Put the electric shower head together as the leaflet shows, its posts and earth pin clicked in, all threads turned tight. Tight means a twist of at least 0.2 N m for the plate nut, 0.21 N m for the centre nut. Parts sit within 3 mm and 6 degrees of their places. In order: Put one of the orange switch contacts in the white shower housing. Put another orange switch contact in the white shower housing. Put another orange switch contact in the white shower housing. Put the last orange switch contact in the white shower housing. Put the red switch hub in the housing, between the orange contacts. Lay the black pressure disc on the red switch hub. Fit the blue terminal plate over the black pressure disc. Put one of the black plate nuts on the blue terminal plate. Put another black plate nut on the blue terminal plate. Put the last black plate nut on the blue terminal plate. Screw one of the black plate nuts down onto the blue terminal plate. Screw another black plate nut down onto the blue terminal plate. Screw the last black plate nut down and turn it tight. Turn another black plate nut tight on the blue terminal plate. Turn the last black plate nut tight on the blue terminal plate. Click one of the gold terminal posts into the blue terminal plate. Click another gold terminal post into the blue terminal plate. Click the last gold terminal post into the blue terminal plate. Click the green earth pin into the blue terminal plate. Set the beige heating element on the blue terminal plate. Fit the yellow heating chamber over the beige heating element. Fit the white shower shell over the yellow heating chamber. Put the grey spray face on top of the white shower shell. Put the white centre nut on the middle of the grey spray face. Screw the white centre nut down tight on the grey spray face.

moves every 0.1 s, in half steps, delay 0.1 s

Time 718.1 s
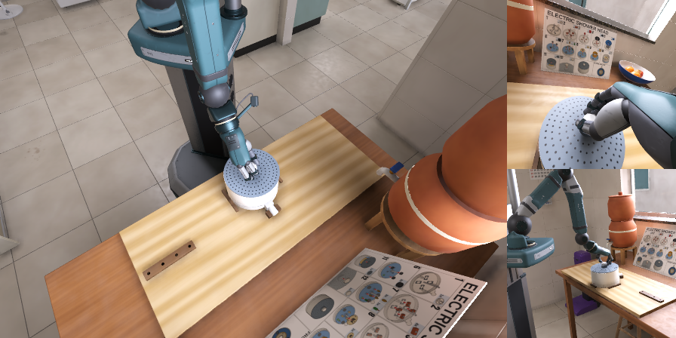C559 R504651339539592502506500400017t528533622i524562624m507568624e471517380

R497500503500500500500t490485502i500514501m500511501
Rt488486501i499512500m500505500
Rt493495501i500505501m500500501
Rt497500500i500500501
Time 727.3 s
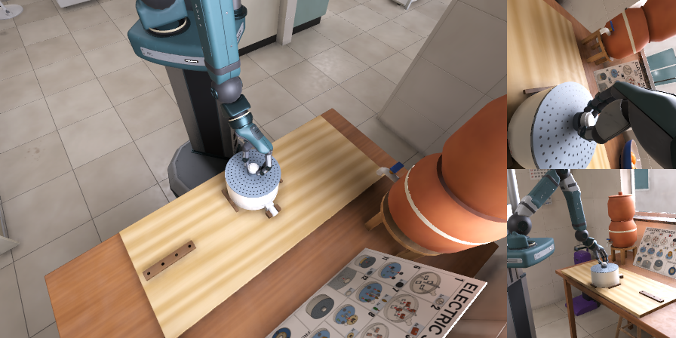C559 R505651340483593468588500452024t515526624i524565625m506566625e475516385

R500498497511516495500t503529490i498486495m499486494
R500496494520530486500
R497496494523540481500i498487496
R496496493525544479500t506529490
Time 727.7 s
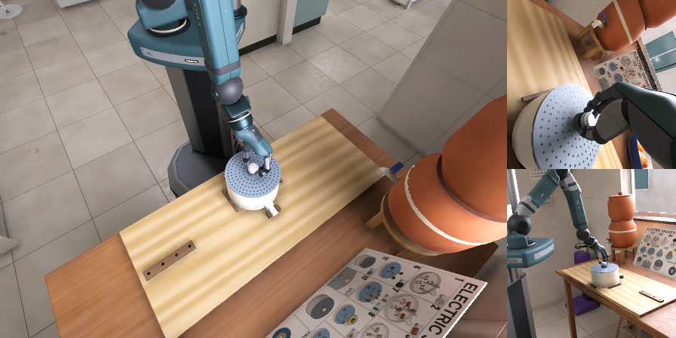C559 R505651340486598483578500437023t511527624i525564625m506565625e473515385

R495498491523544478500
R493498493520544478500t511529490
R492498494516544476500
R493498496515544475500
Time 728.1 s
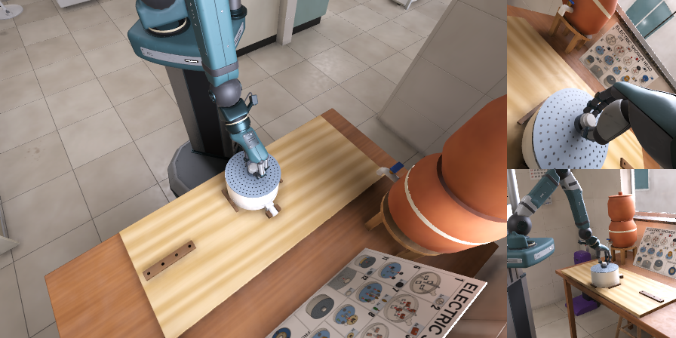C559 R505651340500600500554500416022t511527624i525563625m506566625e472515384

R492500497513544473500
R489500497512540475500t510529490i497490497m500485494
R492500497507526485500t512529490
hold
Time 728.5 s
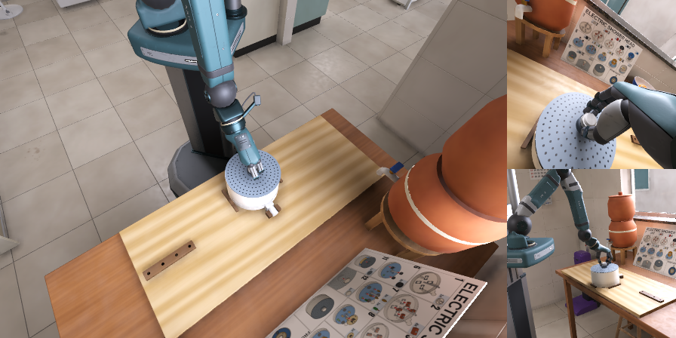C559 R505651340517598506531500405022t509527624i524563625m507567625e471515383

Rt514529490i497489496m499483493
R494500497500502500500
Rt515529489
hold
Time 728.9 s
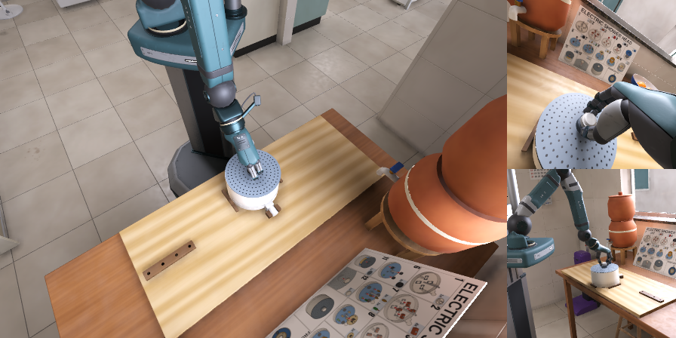C559 R505651340518598506531500405022t510527624i524563625m507567625e471515382

Rt512522493i498491497m499487495
Rt504508499i499497499m500496499
Rt499499500i500501500m500501500
Rt499497500i500503500m500503500
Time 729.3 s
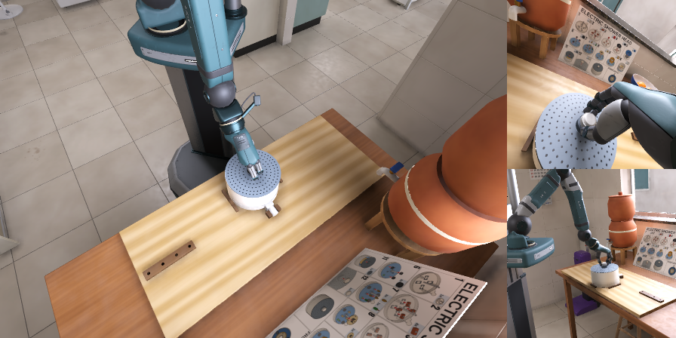C559 R505651340518598506531500405025t510526624i524564625m507568626e471515382

Rt500496500i500505500m500505500
Rt503491500i500511500m500510500
Rt504493500i499511500m500506500
Rt504496500i499506500m499502500
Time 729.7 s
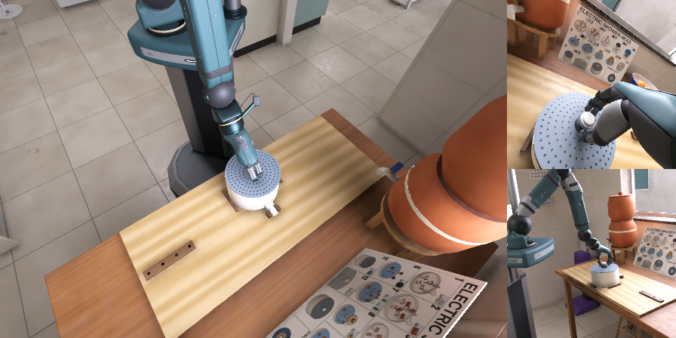C559 R504651339518598506530500405042t512518624i524575625m507576626e471515382

Rt502500500i499501500
Ri500499500
Rt501501500i500499500
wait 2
R504500502493474518500
R508498503485448534500
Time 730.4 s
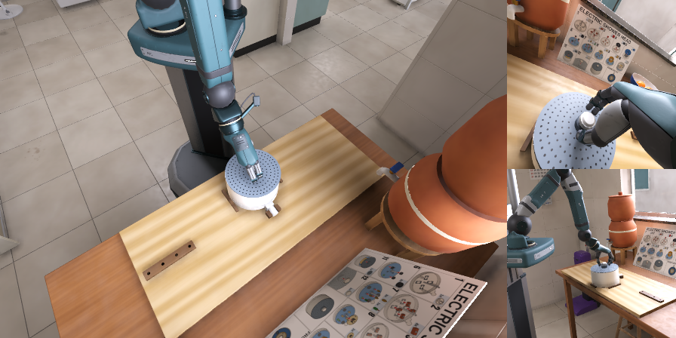C559 R504651340517598506531500405042t515518624i524576625m506575626e471515383

R508498503476436539500
R506500506472434538500
R505502509469436535500
R504502510468440530500
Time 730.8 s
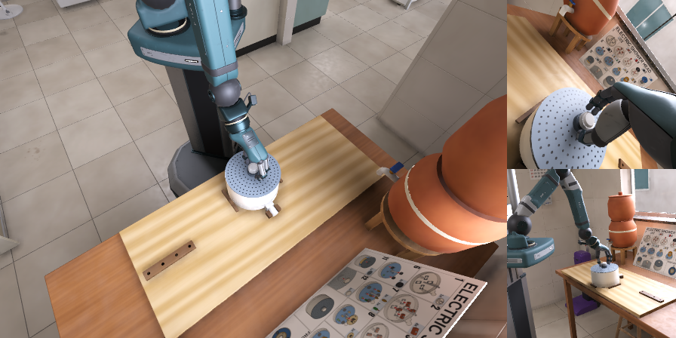C559 R505651340490599489571499429042t515518624i524576625m506575626e473515384

R503500506477462519500
R501500501
hold
hold
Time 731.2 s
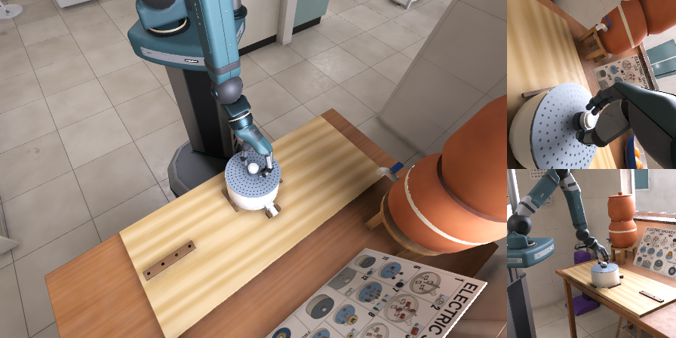C559 R505651340483595473585500447042t515518624i524576625m506575626e474515385

hold
Rt500504500i500495500m500495500
hold
Rt500504500i500495500m500494500
Rt500504500i500495500m500494500
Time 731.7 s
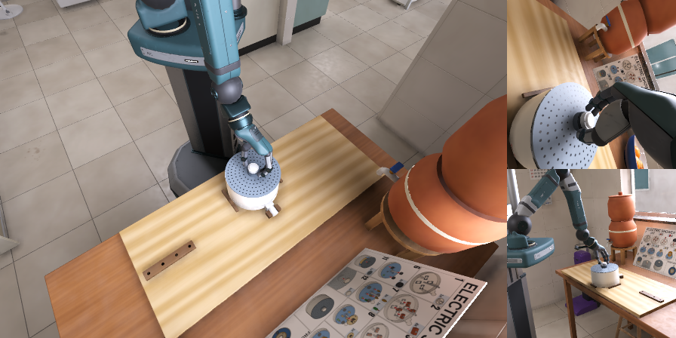C559 R505651340483595473585500447034t515521624i524571625m506571626e474515385

Rt500504500i500495500m500494500
Rt500504500i500495500m500494500
Rt500501500i500498500m500499499
Rt501509498i499496499m500495498
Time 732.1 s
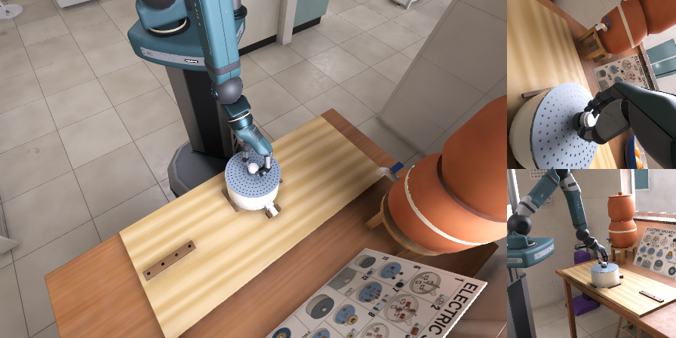C559 R505651340483595473585500447024t515526624i524566625m506565625e474515385

Rt502520494i499491497m500490495
Rt503528490i498487495m500486494
R499498499506510494500
R499498496517528486500t503527491i498486496m499486494
R497496494525542479500m499485494
R496496493526548475500i498487496
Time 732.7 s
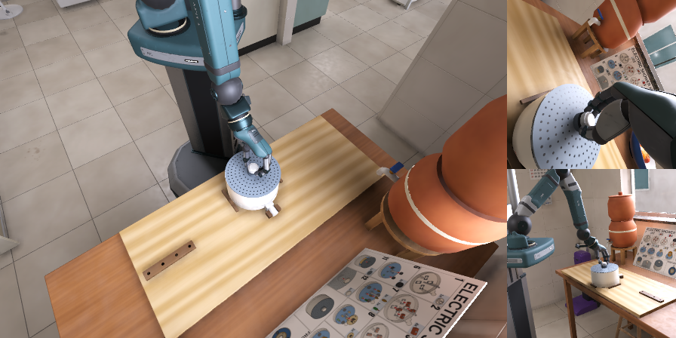C559 R505651340488598486575500433023t512526624i524564625m506565625e473515384

R493498493525550474500
R492498494520550472500t510528490i498489496
R490498496518550469500
R489500497515550469500t514528491
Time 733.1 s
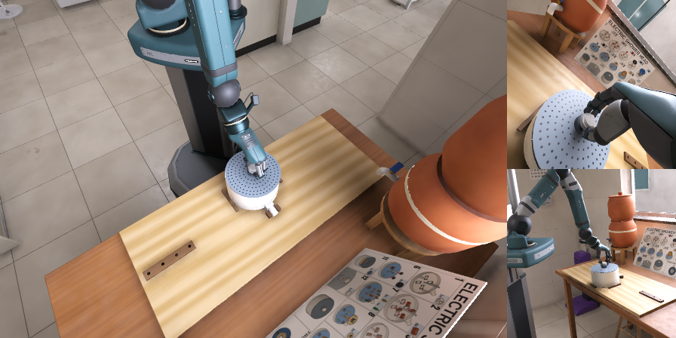C559 R505651340506600502546499411022t507527623i524563625m507566625e471515383

R490500498512540475500
hold
Rt513527491m498482493
hold
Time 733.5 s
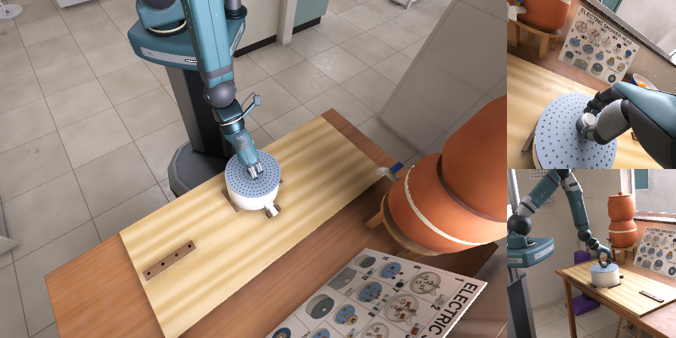C559 R505651340518598505531500405022t510527624i524563625m507567626e471515383

hold
hold
Rt510521494i498492498m500487495
Rt503507498i499497499m500496498
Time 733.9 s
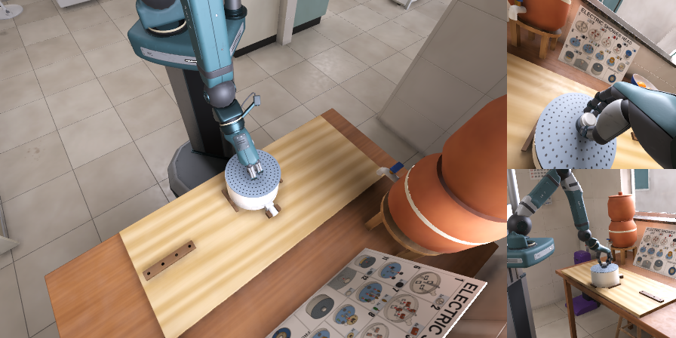C559 R505651340518598506531500405022t512527624i524564625m505566626e471515383

Rt499499500i500501500m500501500
Rt499497500i500503500m500503500
Rt500495500i500505500m500505500
Rt503491500i500510500m500509500
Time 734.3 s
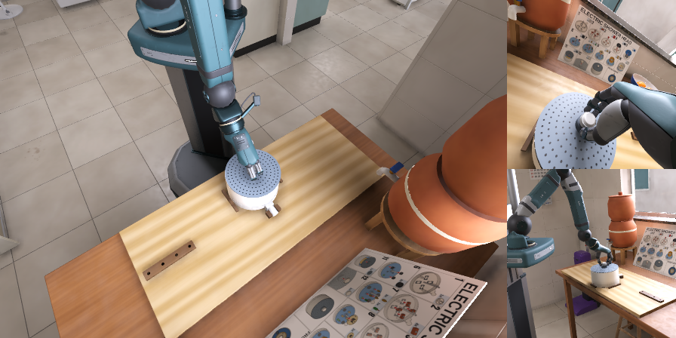C559 R504651340518598506530500405029t511524624i525568625m505570626e471515382

Rt503493500i499511500m501506500
Rt503497500i499505500
hold
hold
R504500502493474518500
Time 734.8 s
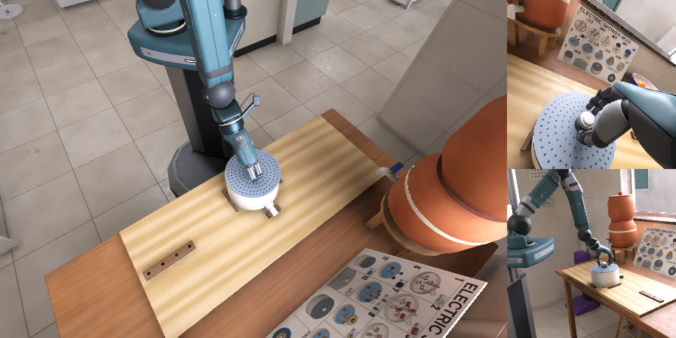C559 R504651340518598506530500405042t514518624i524576625m506576626e471515382

R507498502484446535500
R508498503475432540500
R507500507471430539500
R505502509465432536500
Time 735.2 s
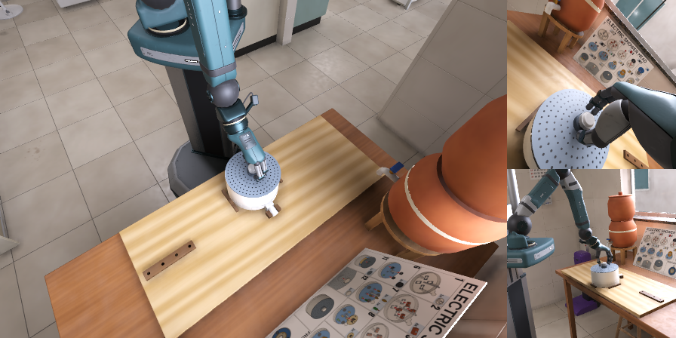C559 R504651340494600494563499423042t514518624i524576625m506576626e472514384

R504502510464438532500
R503502506474460519500
hold
hold
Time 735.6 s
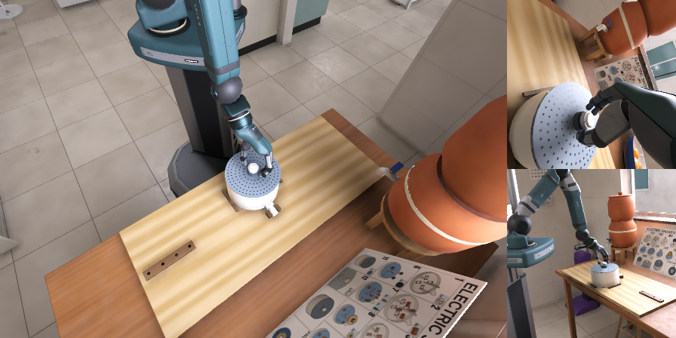C559 R505651340483594469587500450042t514518624i524576625m506576626e474515385

hold
hold
Rt501504500i500496500m500494499
hold
Rt501504501i500496501m500494500
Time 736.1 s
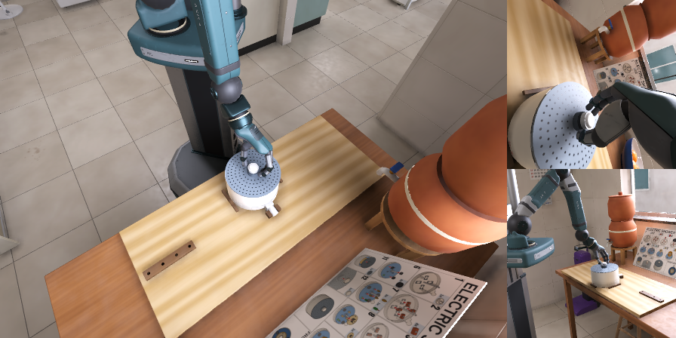C559 R505651340483594469587500450036t515521624i524573625m506571625e474515385

Rt500503500i500496500m500495500
Rt500503500i500495500m500495500
Rt500504500i500494500m500495500
Ri500495500m501500500
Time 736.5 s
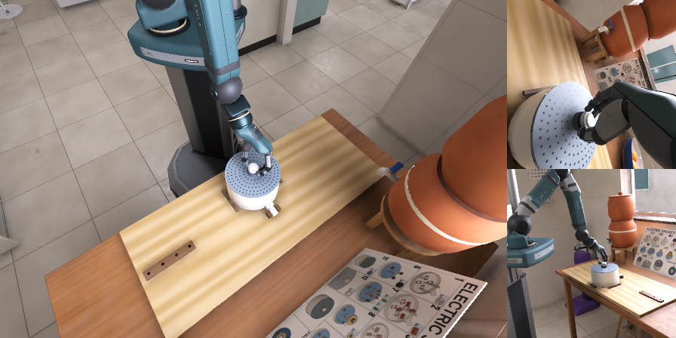C559 R505651340483594469587500450027t515524624i524567626m506566626e474515385

Rt500499500i500495500m500501500
Rt501509498i499495499m500494498
Rt502520495i499491497m499489496
Rt502520495
Rt502520494i499490497m500489496
R499498499507510496500
R499498496520528486500
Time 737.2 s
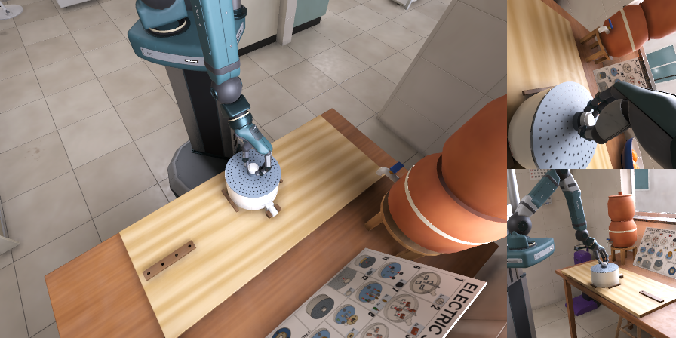C559 R505651340483594470586500450023t515526624i525565625m506565625e474515385

R499498496527544479500
R497498494529550475500t503522493i497489496m499488495
R494498494526552472500t506526492i497488496m499486495
R492498494522554471500t509529490i497488496m499485494
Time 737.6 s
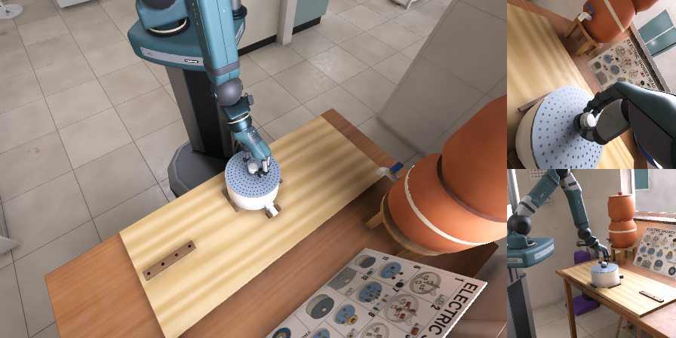C559 R505651340492599493567500426023t510526624i524563625m507565625e472515384

R490498496521554469500t512529490
R490498498516552468500t514529490
R490500498512542475500t517528490m498483493
R492500500506522486500
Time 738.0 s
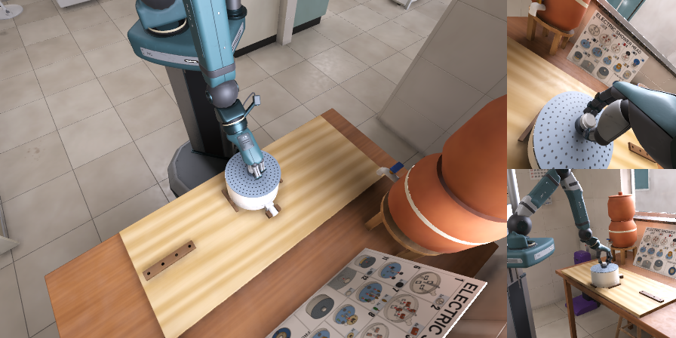C559 R505651340514599505535500406021t505528623i524563625m507566626e471515383

Rt520528491i498488496
hold
hold
Rt506514496i498494498m499490497
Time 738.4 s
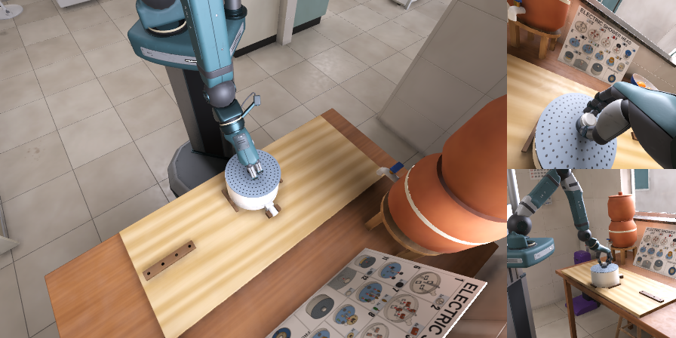C559 R505651340518598505530500405023t513527624i525563625m506567626e471515383

Rt498500500i499500500m501500500
Rt499498500i500502500m500502500
Rt499496500i500504500m500504500
Rt501491500i500510500m500509500
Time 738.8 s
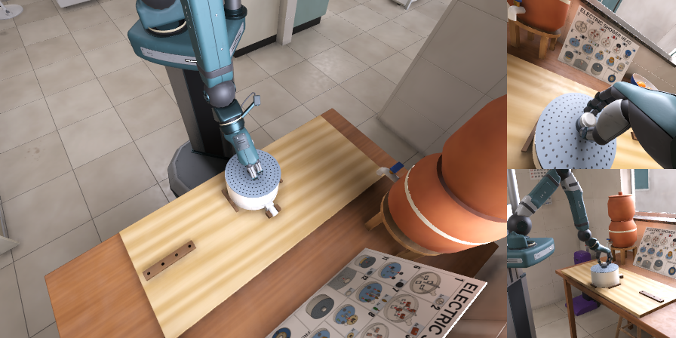C559 R505651340518598506530500405028t512525624i525566625m506569626e471515383

Rt502492500i499511499m500508499
Rt503495500i499508500m500504499
Rt502499500i500502500
Rm500499500
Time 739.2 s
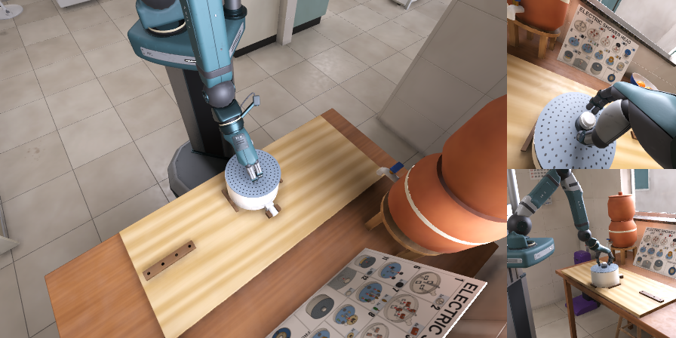C559 R504651340518598506530500405042t515518624i524575625m506576625e471515382

Rt501501500
Ri500499500
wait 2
R503500500494474517500
R507500502485448534500
R508498503478438538500
R506498506474438536500
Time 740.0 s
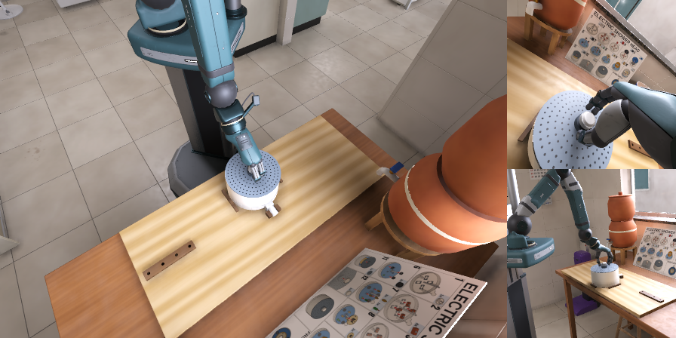C559 R505651340502600501551500414042t515518624i524575625m506576625e472514384

R505500509469436535500
R505502509468442530500
R503502506478464518500
hold
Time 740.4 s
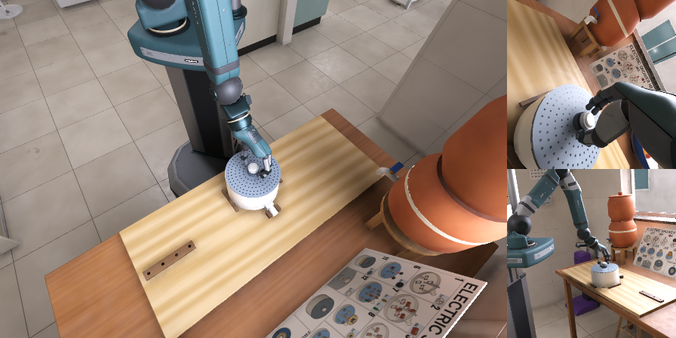C559 R505651340484596476583500444042t515518624i524575625m506576625e474515385

hold
hold
hold
Rt500504500i500495500m500495500
hold
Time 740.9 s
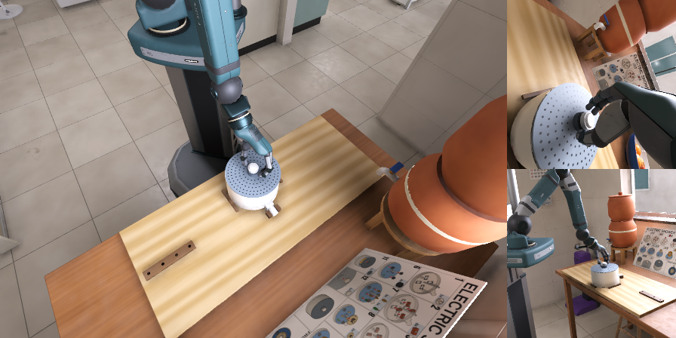C559 R505651340484595475584500445040t515519624i524574625m506574625e474515385

Ri500495500m500495500
Rt500503500i500495500m500495500
Rt500503500i500495500m500495500
Rt500503500i500495500m500495500
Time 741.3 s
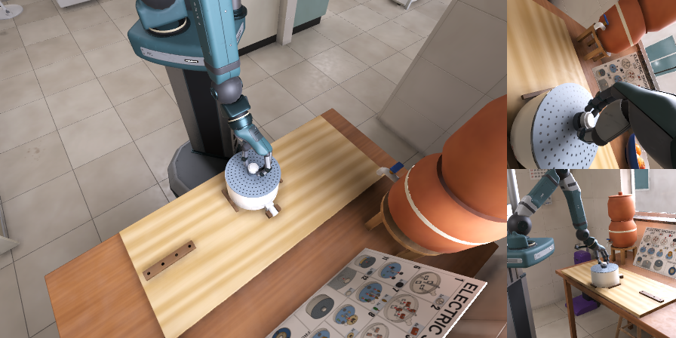C559 R505651340484595475584500445029t515523624i524567625m506568626e474515385

Rt500503500i500498500m500499500
Rt500504501i500501500
Rt500505499i499497499m500496498
R500500500t501515496i498491497m500490496
Rt502524492i498485496m499485495
Rt503526491i498485495m499485494
R499498499507510496500t503527491i498485496
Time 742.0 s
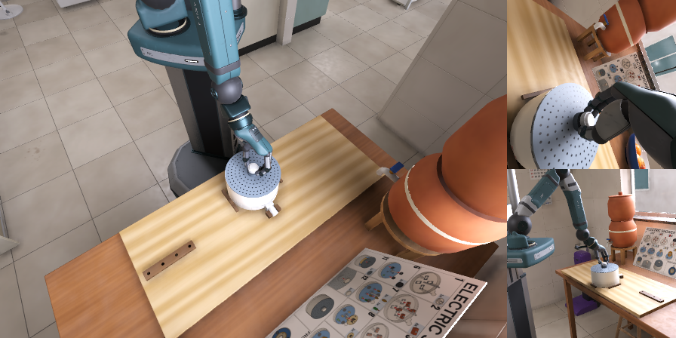C559 R505651340484595475584500445023t515526624i524564625m506565625e474515385

R499498496517528486500
R497498494523540481500
R494498494525546477500t505527490
R492500494522548474500
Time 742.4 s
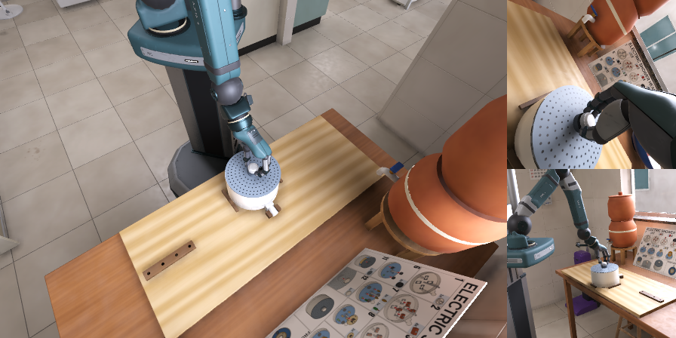C559 R505651340490599490571500429022t511526624i524563625m506565625e473514384

R492500494520550472500
R490500496518548472500t512527491i497489496
R487500495516548471500
R489500497510538476500t517527491i497489496m499484494
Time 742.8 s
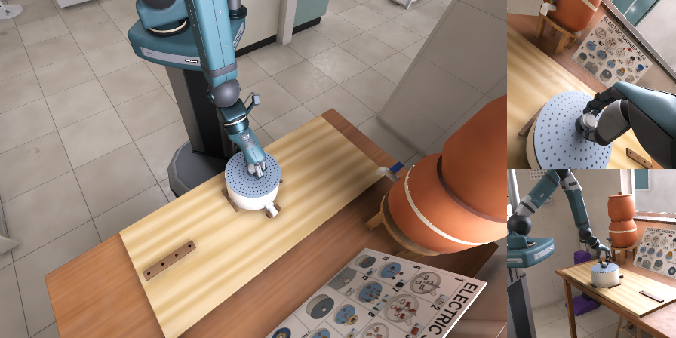C559 R505651340509600504542500409022t505527623i524562625m507566625e471515383

R492500497505520487500
hold
hold
hold
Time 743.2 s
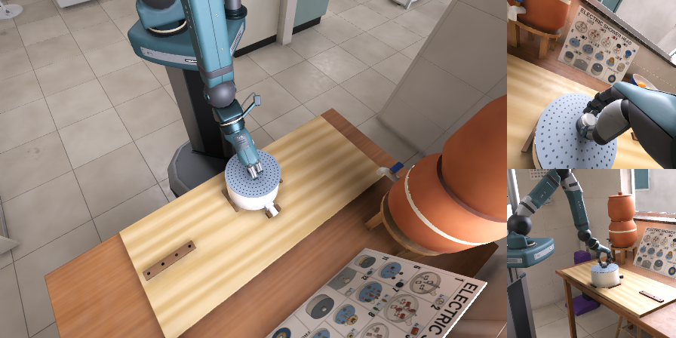C559 R505651340518598505531500405023t512527624i524563625m507567625e471515383

Rt509521494i498491497m499487496
Rt503507499i499497499m500495499
Rt500499500i500501500m500501500
Rt500497500i500503500m500503500
Rt500496500i500505500m500505500
R497500500t502491500i500512500m500510500
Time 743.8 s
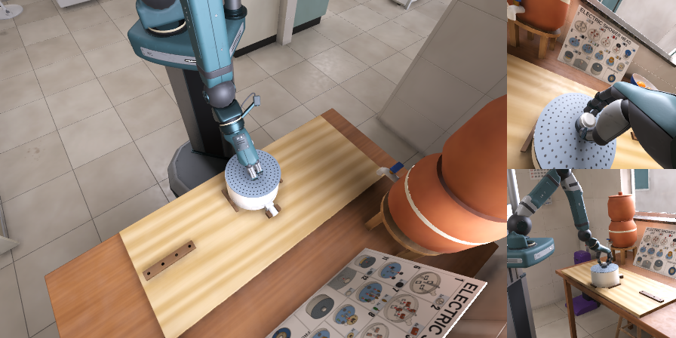C559 R504651339518598505530500405029t512523624i524567625m507570626e471515382

Rt503494500i499512499m500506499
Ri499506499
Rt501500500i500501500
hold
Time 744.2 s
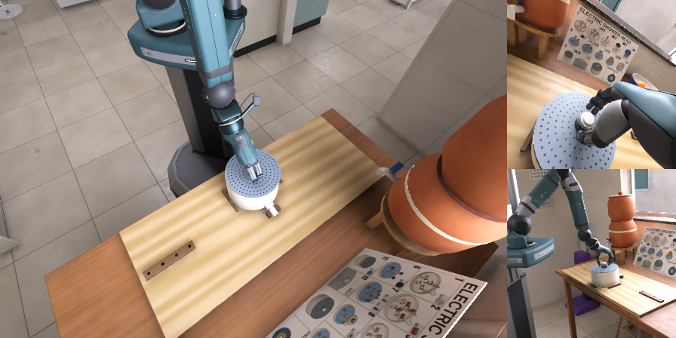C559 R504651339518598505530500405042t515518624i524576625m507576625e471515382

Rt501501500
Ri500499500
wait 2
R498478504t500487500i500512500m500513500
R494454511498494504500t500475500i500525500m500524500
R481432529495484513500t500472499i500528499m500528500
R471422545493474518500
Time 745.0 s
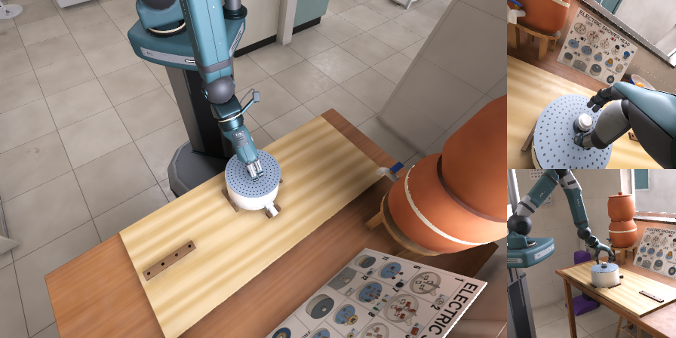C559 R503645341516599505533500406078t515501625i524594626m507593625e467508389

R471424547493472518500
R475436543494476517500
R482452531495482513500
R488468520497488508500
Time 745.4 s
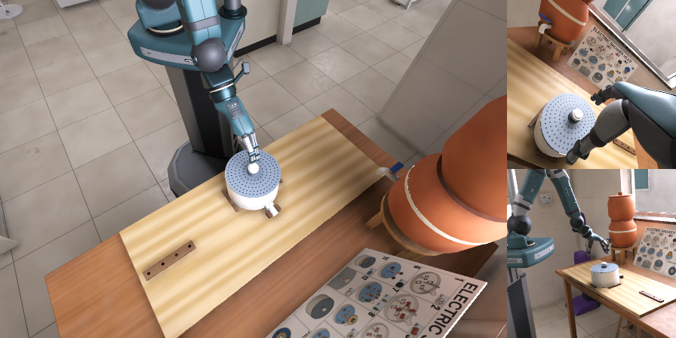C559 R497630350503600501550499413096t515488623i524605624m507606625e458497404

R494486511498494504500
R498496504
hold
hold
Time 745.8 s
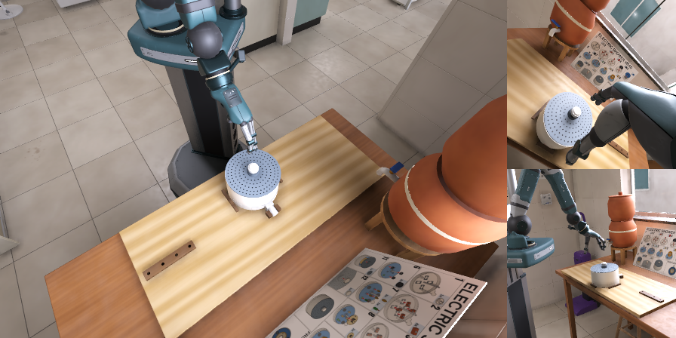C559 R496627352501600500553500415096t515488623i524605624m507606625e456496407

hold
hold
hold
hold
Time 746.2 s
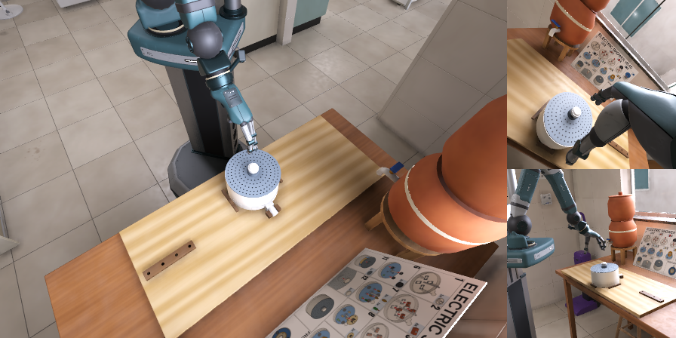C559 R496627352501600500553500415096t515488623i524605624m507606625e456496407

hold
hold
hold
hold
